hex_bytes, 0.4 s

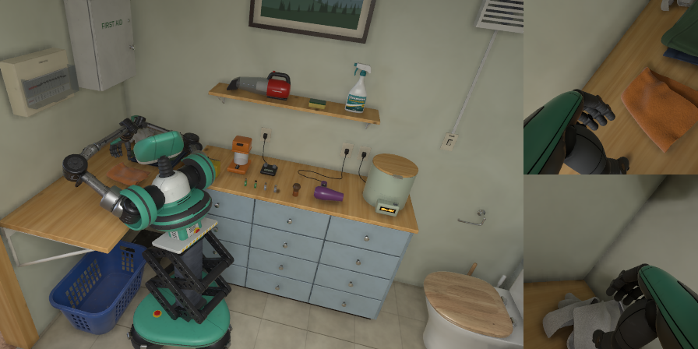R -729 1014 2101, -21 87 44, -36 -49 79, 51, tips 15 14 124, 21 80 125, 4 80 125, -13 80 121, -28 83 110. L -629 948 1617, 7 100 -5, 84 -8 -54, 55, tips 15 -12 124, 21 -82 125, 4 -82 125, -13 -82 122, -28 -84 109. Base. Camera 2011, 5 52 85, 99 -10 0

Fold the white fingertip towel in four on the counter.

8357F39377E07698F97928008008008007F48008007F18008008008008017F38008008008008008008006C6800800800800800800800800800800800800800800800800800800
